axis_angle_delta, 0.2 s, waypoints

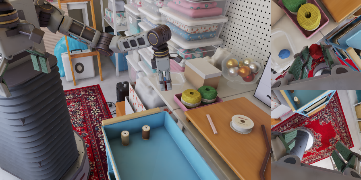R 466 -223 344, 0 0 -100, 0 -100 0, 112. L 700 278 113, 18 7 -98, 39 -92 1, 37. Camera 912 -509 620, -35 75 -56, 91 42 0

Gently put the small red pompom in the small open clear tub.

right position: 0.0 0.0 0.0; rotation: -0.86 -0.50 -0.07 0.1
left position: -0.2 5.4 0.0; rotation: 0.32 0.17 0.93 1.6; gripper: 3.7
